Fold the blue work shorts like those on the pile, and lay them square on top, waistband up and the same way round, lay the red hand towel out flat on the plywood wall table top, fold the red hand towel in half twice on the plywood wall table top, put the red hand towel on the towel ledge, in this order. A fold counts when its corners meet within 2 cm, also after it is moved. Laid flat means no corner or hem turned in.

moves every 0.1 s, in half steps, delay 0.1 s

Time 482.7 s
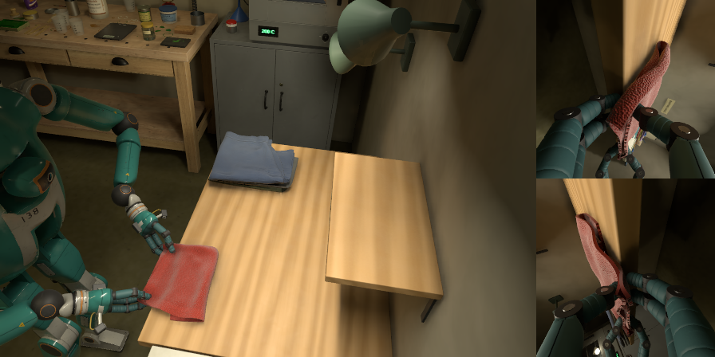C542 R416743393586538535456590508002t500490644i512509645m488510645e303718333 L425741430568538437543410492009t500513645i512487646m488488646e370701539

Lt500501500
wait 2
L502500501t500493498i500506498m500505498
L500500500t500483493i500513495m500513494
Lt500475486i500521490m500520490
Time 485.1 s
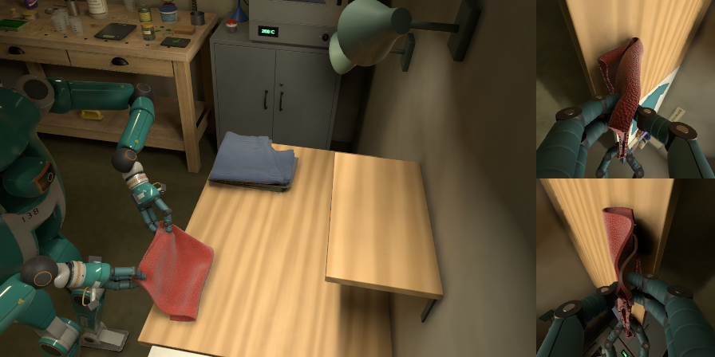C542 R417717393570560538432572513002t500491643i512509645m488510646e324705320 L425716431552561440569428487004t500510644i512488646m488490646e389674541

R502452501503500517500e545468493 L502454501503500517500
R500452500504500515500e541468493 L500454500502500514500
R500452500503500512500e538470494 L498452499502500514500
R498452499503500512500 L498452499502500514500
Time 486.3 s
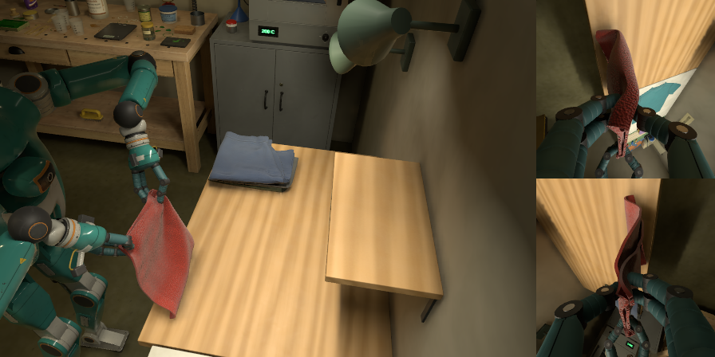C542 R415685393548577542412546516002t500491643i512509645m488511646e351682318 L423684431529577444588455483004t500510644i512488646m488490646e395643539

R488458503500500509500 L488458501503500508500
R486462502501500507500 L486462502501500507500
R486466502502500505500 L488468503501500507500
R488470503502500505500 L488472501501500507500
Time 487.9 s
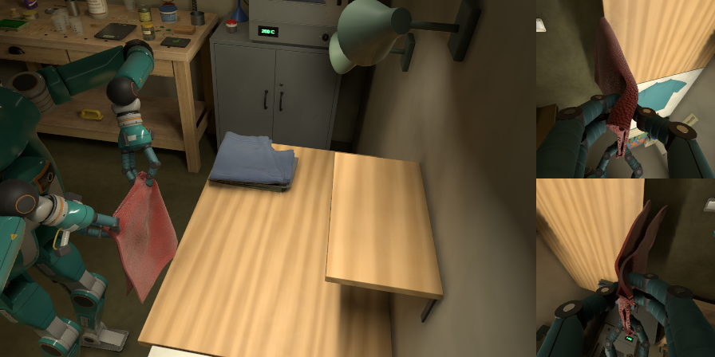C542 R410673394541580543409537517001t500491643i512509646m488511646e357673319 L418672432523580445591463483004t500510644i512488647m488490646e395635539

hold
hold
hold
hold
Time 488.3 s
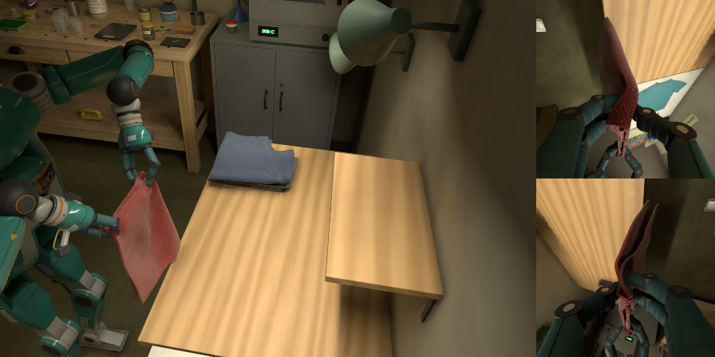C542 R410673394541580543409537517001t500491643i512509646m488511646e357673319 L418672432523580445591463483004t500510644i512488647m488490646e395635539

hold
hold
hold
hold
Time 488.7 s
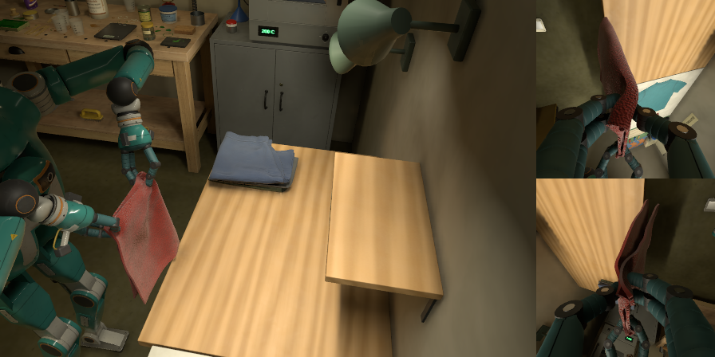C542 R410673394541580543409537517001t500491643i512509646m488511646e357673319 L418672432523580445591463483004t500510644i512488647m488490646e395635539

hold
hold
hold
hold
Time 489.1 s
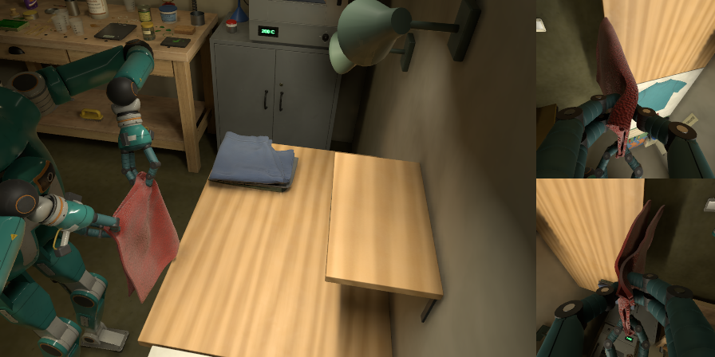C542 R410673394541580543409537517001t500491643i512509646m488511646e357673319 L418672432523580445591463483004t500510644i512488647m488490646e395635539

hold
hold
hold
hold
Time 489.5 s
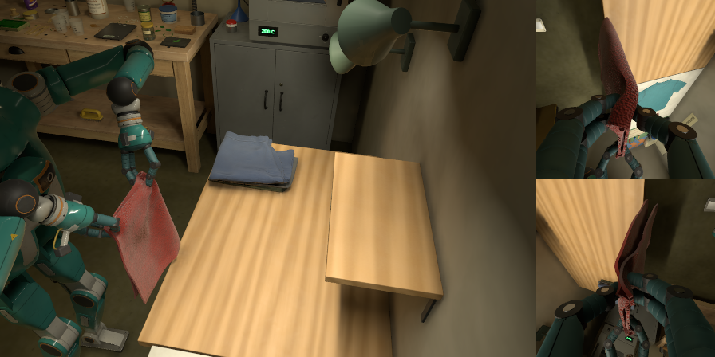C542 R410673394541580543409537517001t500491643i512509646m488511646e357673319 L418672432523580445591463483004t500510644i512488647m488490646e395635539

hold
hold
hold
hold
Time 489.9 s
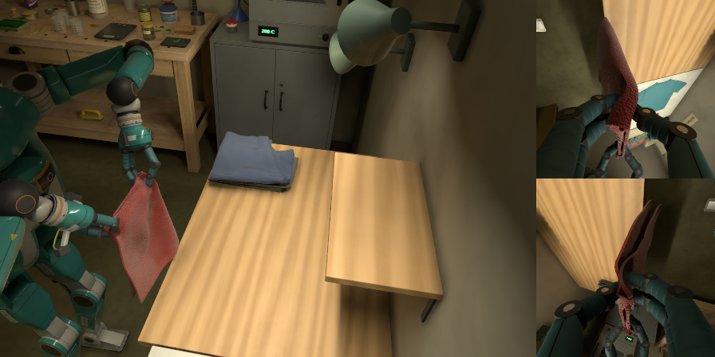C542 R410673394541580543409537517001t500491643i512509646m488511646e357673319 L418672432523580445591463483004t500510644i512488647m488490646e395635539

hold
hold
hold
hold
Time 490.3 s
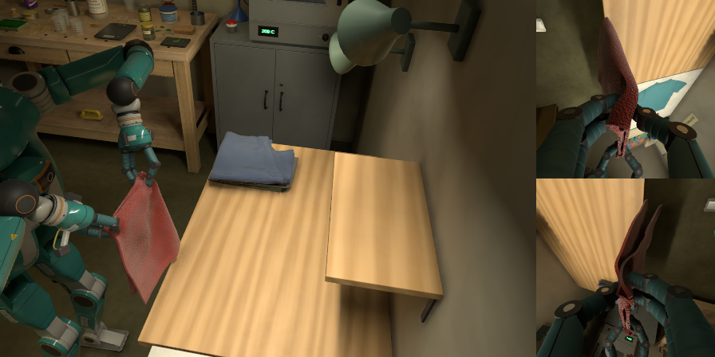C542 R410673394541580543409537517001t500491643i512509646m488511646e357673319 L418672432523580445591463483004t500510644i512488647m488490646e395635539

hold
hold
hold
hold
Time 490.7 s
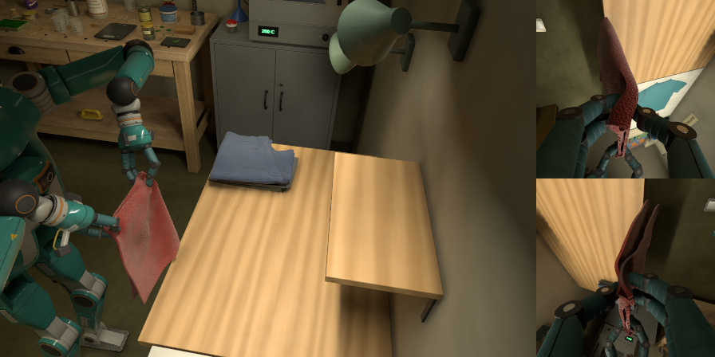C542 R410673394541580543409537517001t500491643i512509646m488511646e357673319 L418672432523580445591463483004t500510644i512488647m488490646e395635539

hold
hold
R496502500499502497500 L496502500501500498500
R490504502 L490504502499500497500
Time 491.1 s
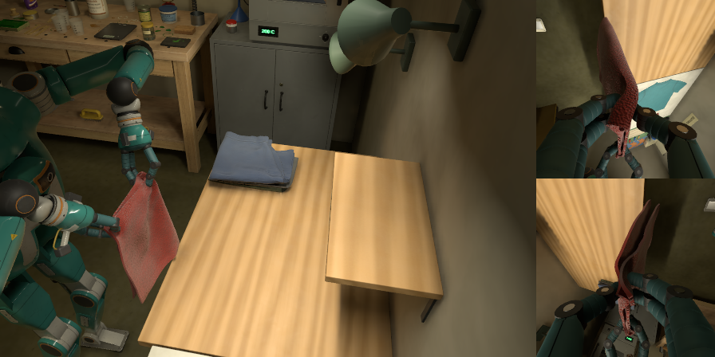C542 R410673394541580543409538517001t500491643i512509646m488511646e357673319 L418672432523580445591462483004t500510644i512488647m488490646e395635539

R486506502499500497500 L486504502499500497500
R483508503 L485506504499500497500
R488510503500500496500 L488512503500500496500
R490514502 L490516502
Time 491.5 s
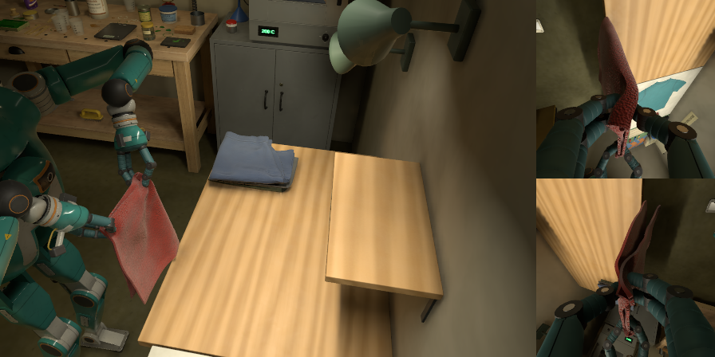C542 R407674395543580543410540517001t500491643i512509646m488511646e356674318 L415673433525579445590460483004t500510644i512488647m488490646e394635540

R494520499499500497500 L493520501499500497500
R497524501499500497500 L497524501499500497500
R499530502499500497500e484526501 L497530501499500497500
R498534499500500496500e482530500 L498534499500500496500
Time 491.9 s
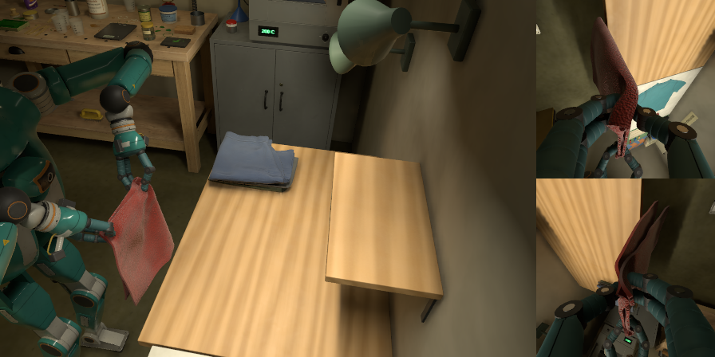C542 R405680395545579542411542516002t500491643i512509646m488511646e352679317 L414679433527578444589458483004t500510644i512488647m488490646e394638541

R500534500e479528497 L500534500
R503536499 L500536500
R507532499 L507532499
R510536498 L512536499
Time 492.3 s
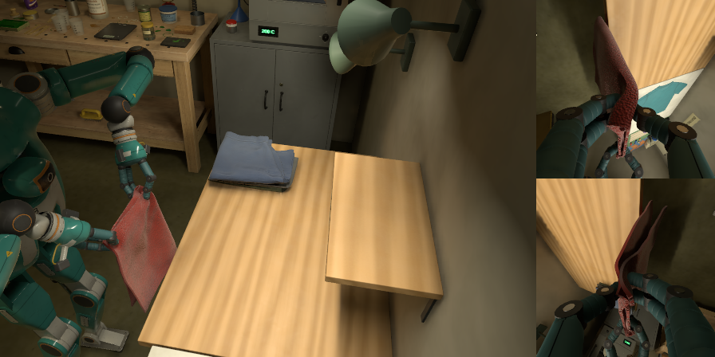C542 R406687395546578542412544516002t500491643i512509646m488511646e349683317 L414686433528578444588456483004t500510644i512488647m488490646e394641541

R515530496 L514530498
R517524497 L517524497
R520520496 L520520496
R525514494501500503500 L523516498501500503500
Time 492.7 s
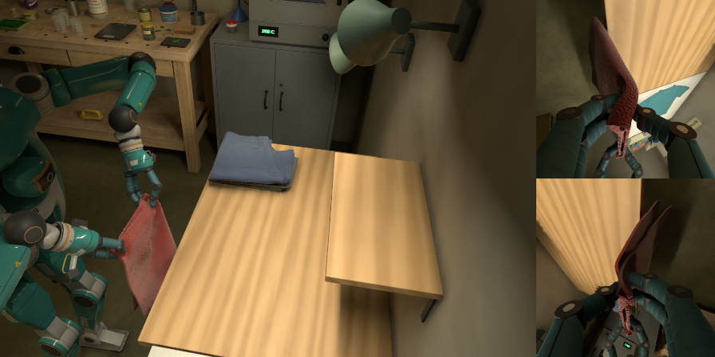C542 R410693394546578542412544516002t500491643i512509646m488511646e346687317 L418692432528578444588456483004t500510644i512488647m488490646e395646540

R528512493500500504500 L529512496500500504500
R532510493500500504500 L531510495500500504500
R534508494502500505500 L534510494502500505500
R534508494502502505500 L536508495502500505500
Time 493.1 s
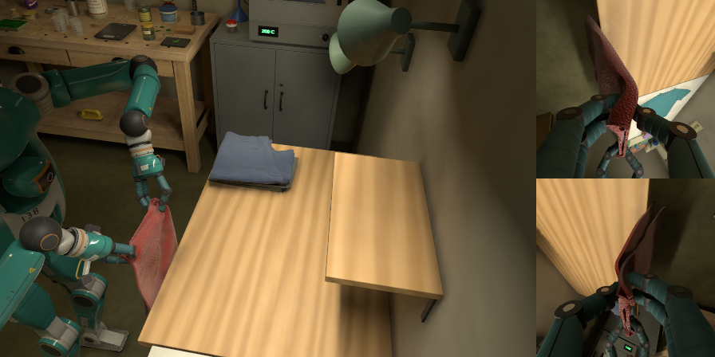C542 R416696393544579543410541516002t500491643i512509646m488511646e348686318 L424695431525579445590459483004t500510644i512488647m488490646e396648539

R535508492e516502514 L534508494500500504500
R535506492501500503500 L534508494500500504500
R532506493501500503500 L533506496
R532506493501500503500 L531506495
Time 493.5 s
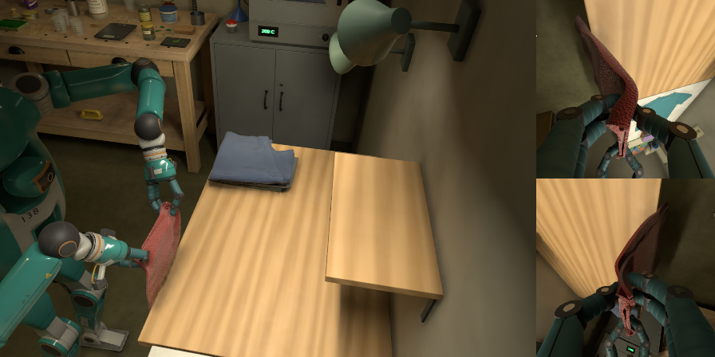C542 R423697392541580543409538517001t500491643i512509646m488511646e352686321 L432696430522580445591463483004t500510644i512488647m488490646e398649535

R532506493 L531506495501498503500
R532506493499500502500 L531506495
R532506493499500502500 L532506493501500503500
R532506493501502503500 L533506496
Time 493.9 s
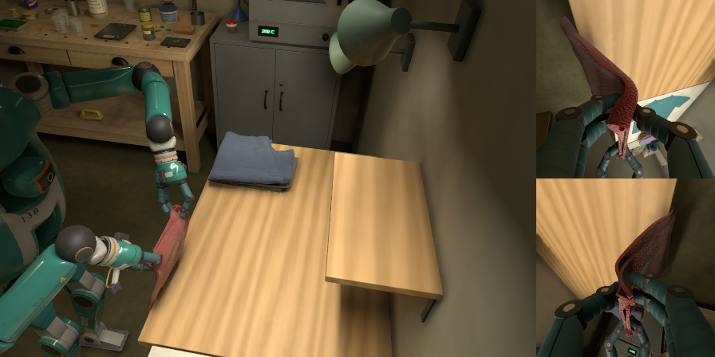C542 R431699390540581543408536516001t500491643i512509646m488511646e355685323 L439698428522581446592464483004t500510644i512488647m488490646e400650532

R532506493 L533506496499500502500
R532504493 L531506495499500502500
R530506492500500500500 L531508495
R529508494 L531508495501500498500
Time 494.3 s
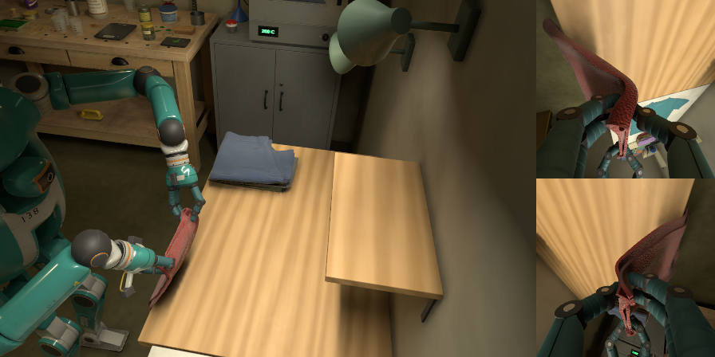C542 R438700389539581543408535517001t500491643i512509646m488511646e358684325 L446699427520581445592466483004t500510644i512488647m488490646e402652528

R531508495499500497500 L531508495
R532508493 L531510495499500497500e507502486
R530510492 L531510495
R530510492501500498500 L531508495499500497500
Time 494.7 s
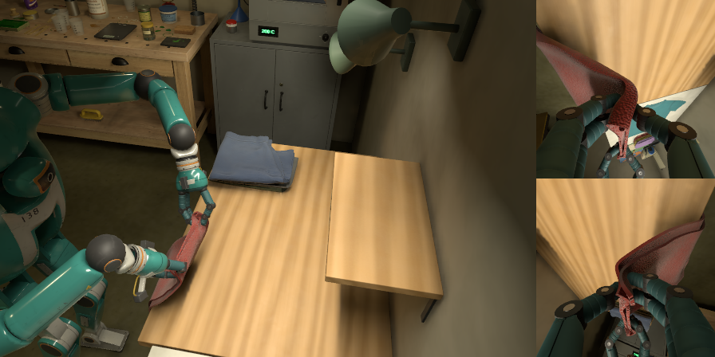C542 R445702388540581543408536517001t500491643i512509646m488511646e361683328 L453701426521581445592464483004t500510644i512488647m488490646e403653524

R532508493500500496500 L531506495
R531508495 L531508495499500497500
R529508494 L531508495
R529506494 L531508495
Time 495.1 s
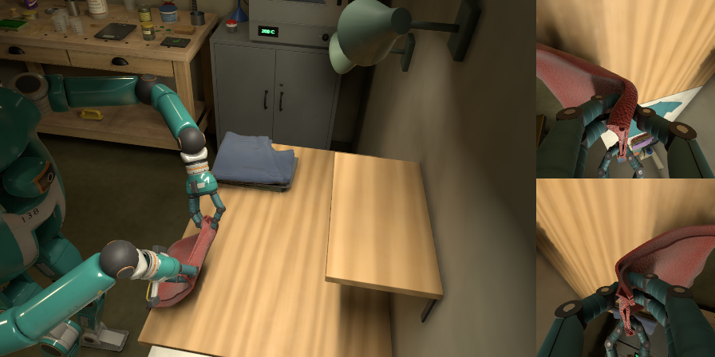C542 R452704386541580543409537517002t500491643i512509646m488511646e364682330 L460703424523580445591463483004t500510644i512488647m488490646e405655520

R528506493499500497500 L529506496
R526506492 L524506496499498497500
R523504493 L522506495
R521504497501502498500 L521506497501500498500t500488495i500513495m500511495
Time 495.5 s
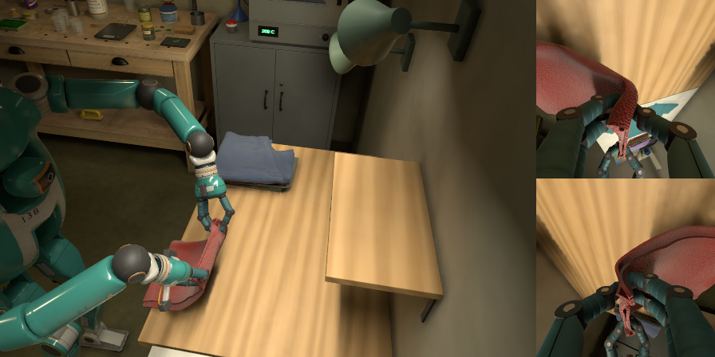C542 R458706385542580543409539516002t500491643i512509646m488511646e368680334 L467705423524580445591461483004t500510644i512488647m488490646e406657515

R520504496 L519504498t500486493i500515493m500513494
R515502496 L516502499t500490496i500512495m500510496
R508500497
Lt500489495i500513495m500511495
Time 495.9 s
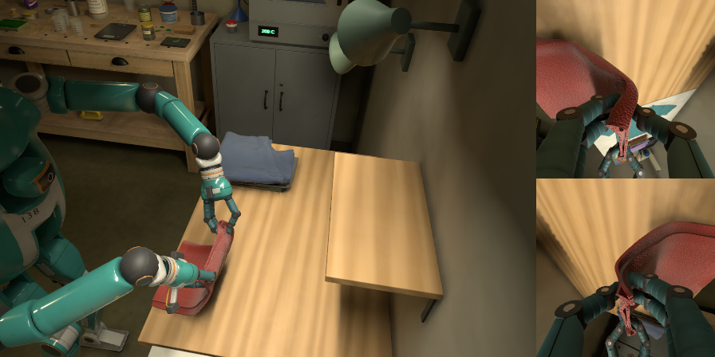C542 R462706384543580543410539517002t500491643i512509646m488511646e369679336 L470705422524580445591461483004t500510644i512488647m488490646e407657512

Lt500490496i500512496m500510496
L502502501
Li500512495
L500500500
Lt500489495
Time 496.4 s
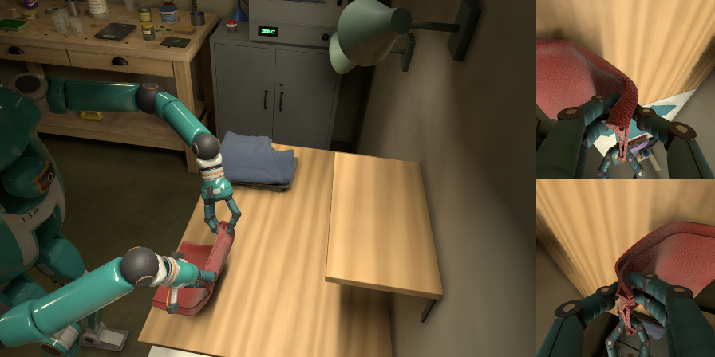C542 R462706384543580543410539517002t500491643i512509646m488511646e369679336 L470706422524580445590461483004t500510644i512488647m488490646e407658512

R503500499 L502500501
R507502499 L506502501
R507502499 L507502499
L504500500
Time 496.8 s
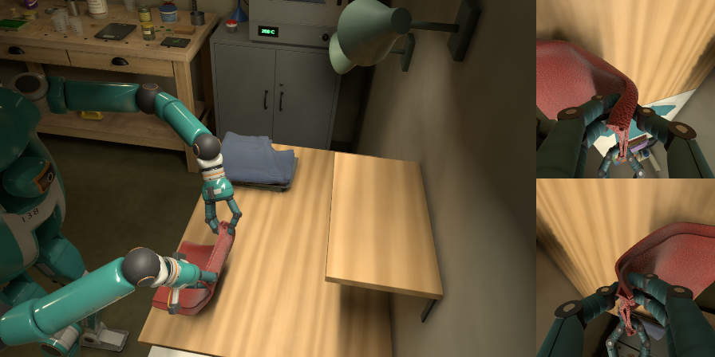C542 R463707384543580543410539517002t500491643i512509646m488511646e369679336 L471706422524580445590461483004t500510644i512488647m488490647e407658512

hold
hold
hold
R505500498 L502500501498500499500
R511500496 L504502500
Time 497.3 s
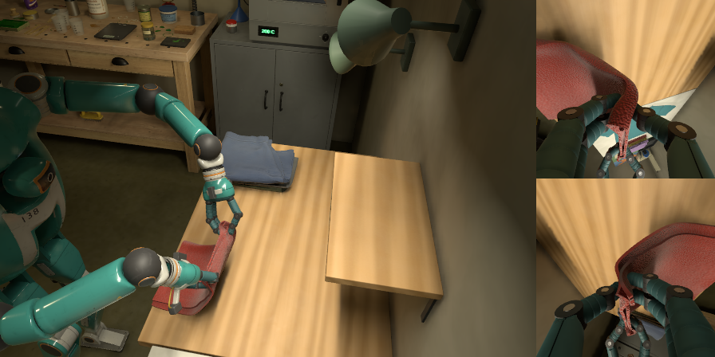C542 R463707384543580543410539517002t500491643i512509646m488511646e370679336 L471706422524580445590461483004t500510644i512488647m488490647e407658511

R514500498499500497500 L504502500501500498500
R515500496 L505500498501500498500
R515502496 L505500498
R515502496 L505502498
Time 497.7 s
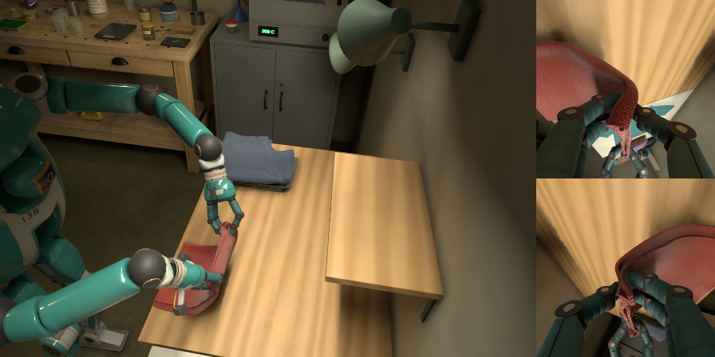C542 R466707383543579542410540517002t500491643i512509646m488511646e371678338 L473706422525580445590460483004t500510644i512488647m488490647e407658511

R512502497501500498500 L504502500
R512500497 L504500500499500497500
hold
hold
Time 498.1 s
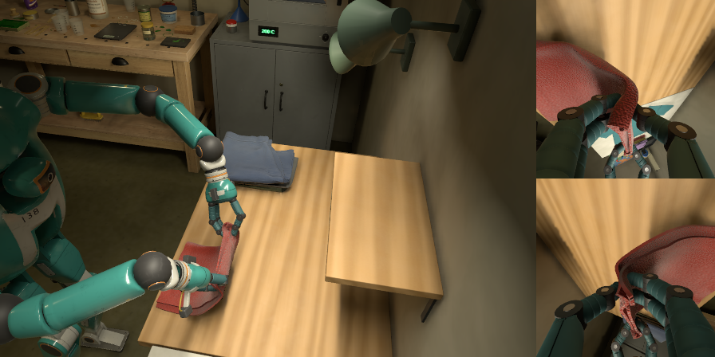C542 R469707383544579543410541517002t500491643i512509646m488511646e373677340 L474706421526579445589459483004t500510644i512488647m488490646e407658510

hold
hold
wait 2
R496500500499500497500 L496500503
R490502502 L494502504499500497500
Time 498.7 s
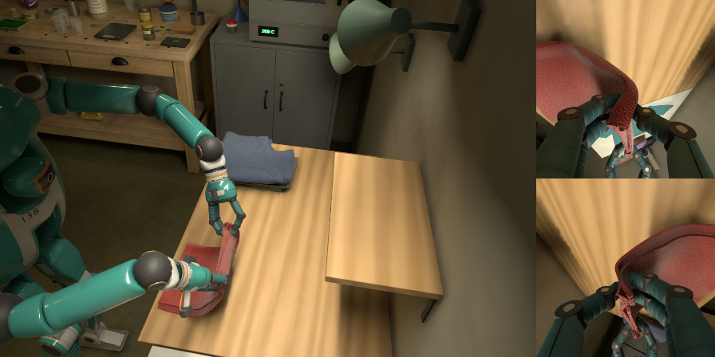C542 R469707383544579543410541517002t500491643i512509646m488511646e372677339 L473706421526579445590459483004t500510644i512488647m488490647e407658510

R485504504500500496500 L490504506499500493500
R480506504499500493500 L486506507500500491500t500486493i500514493m500513494
R477508502497500492500 L484506506500500491500t500483491i500517492m500515493e492496525
R476506504498500490500 L482508505498500490500t500480490i500519491m500517492e492496527
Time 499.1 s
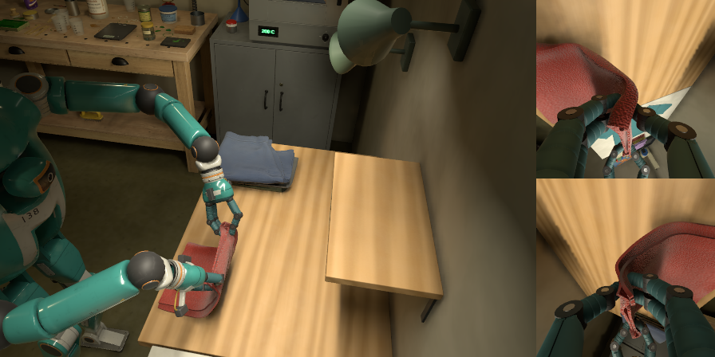C542 R466708384547578542412544516002t500491643i512509646m488511646e370680337 L471707422529578444588455483004t500510644i512488647m488490646e406659514

R474506503499500488500 L481506507497500488500t500478488i500521490m500519491
R471510504499500488500 L480508506499500488500t500475485i500523488m500521489
R471508504497500488500 L480506506499500488500t500474485i500524488m500522489
R474508503497500488500 L480508506496500489500
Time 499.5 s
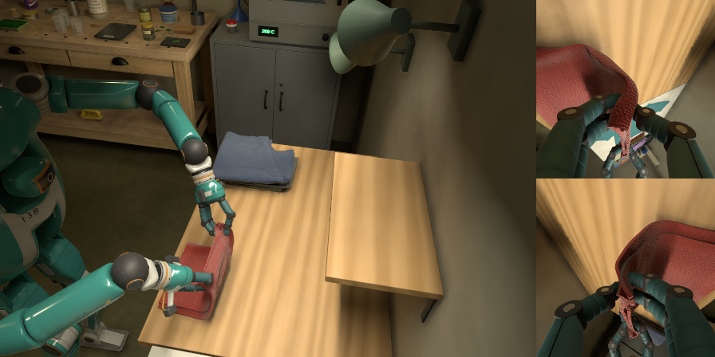C542 R460710385554574541416553515002t500491643i512509645m488511646e361687331 L467708423537574443583447484003t500509644i512488647m488491646e404659521

R474508503498500490500 L480510506496500489500
R474508503499500488500 L478510505499500488500m500521489
R473510505499500488500e467528491 L477510507499500488500
R473514505499500488500 L478512505497500488500
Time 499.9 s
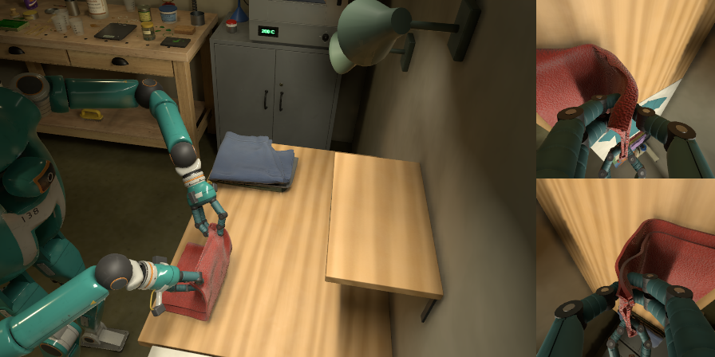C542 R455711386560570540421559515002t500491643i512509645m488511646e357690329 L462710424542570442579440485003t500510644i512488647m488492646e402661525

R474514503497500488500 L478514505497500488500t500474484
R474516503497500488500 L478514505499500488500
R476516504497500488500 L478514505499500488500
R476518504499500488500 L478518505499500488500
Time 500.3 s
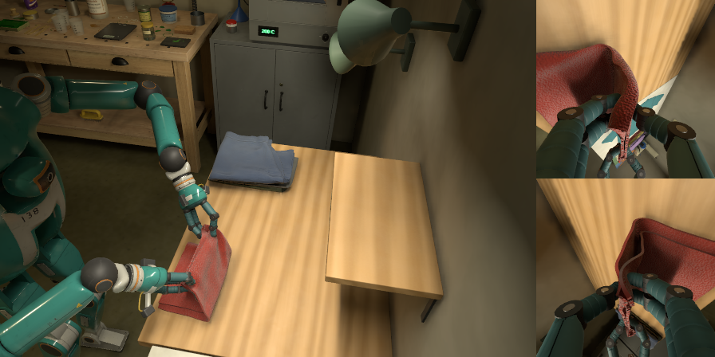C542 R449714387566565539427567514002t500491643i512509645m488510646e349696327 L457713425548565441573433486003t500510644i512488647m488492646e399665529

R477518502499500488500 L480518506497500488500
R479518503497500488500 L480516504497500488500
R479520503496500489500 L480518504499500488500
R479520503498500490500 L482518505499500488500
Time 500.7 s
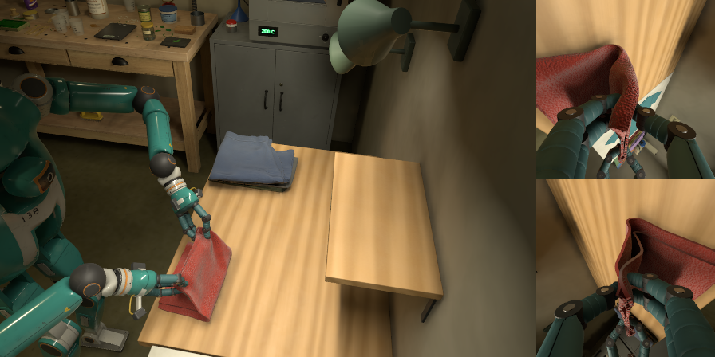C542 R443719388572559537434574512001t500491643i512509645m488510646e340702326 L452717426554559440566426488003t500510644i512488647m488492646e395674532

R481520502499500488500 L482518505497500488500
R483520503499500488500 L482518505497500488500
R485518504498500490500 L485516504498500490500
R486516502498500490500 L488514503499500493500
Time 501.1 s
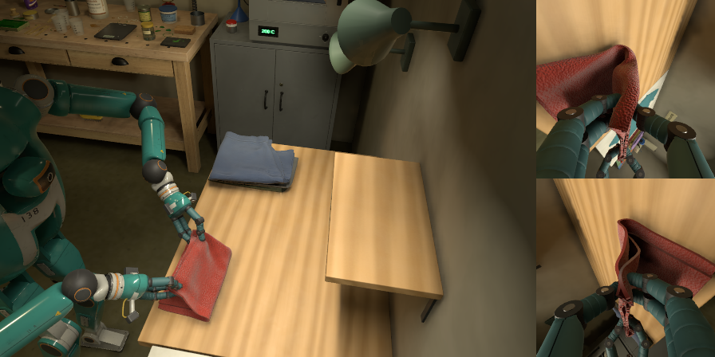C542 R440723389576553537440579511001t500491643i512509645m488510645e334707327 L448721427559553439560421489003t500510644i512488647m488492646e390681534

R490514502499500493500 L490512502499500493500
R493510501500500496500e483514508 L493510501t500476486i500522489m500519490
R496504500499500497500 L497506501499500497500t500475485i500523489
R498502499 Lt500480489i500519491m500515492
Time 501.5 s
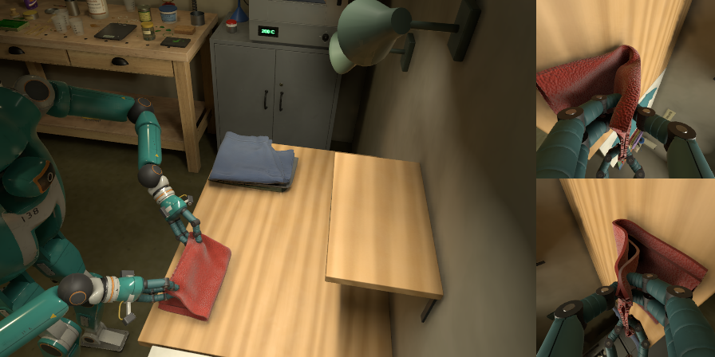C542 R438725389579550536444582511001t500491643i512508645m488510645e330709328 L447724427561550438557418490003t500510644i512489646m488492646e388685535

Lt500485493i500514494m500511495
Lt500488495i500512496m500508497
L499500502
Lm500509496
Li500512495
Lm500510496
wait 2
R496506500 L496504503
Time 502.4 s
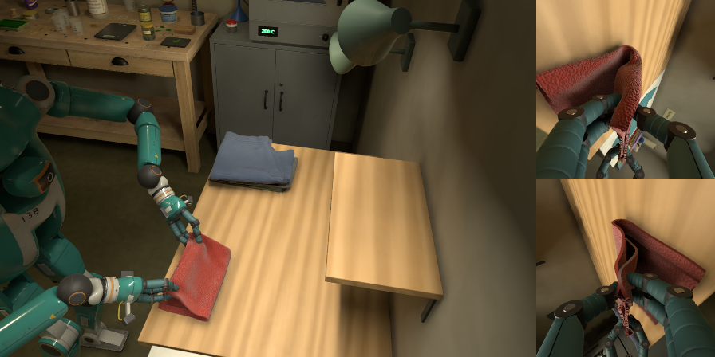C542 R438725389579550536444582510001t500491643i512508645m488510645e330709328 L447724427561550438556418490004t500511645i512489647m488491646e388685535

R492512503501500503500 L494510504501500503500
R489516504502500505500 L491514505502500505500t500486493i500513494m500511495
R489518504502500505500 L491516505502500505500t500483491i500515493m500514493
R489522504500500504500 L492518503500500504500t500487494i500512495m500510495
